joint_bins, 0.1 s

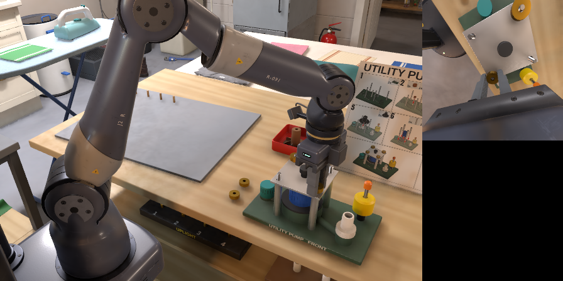R joints 49 33 81 0 66 -128, 369 -353 135, 0 0 -100, 98 -18 0, 24. Torso joints 487. Base. Camera -275 -528 651, 70 47 -53, 54 -84 -4

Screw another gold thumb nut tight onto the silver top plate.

128 128 128 128 128 173 0 128 128 128 128
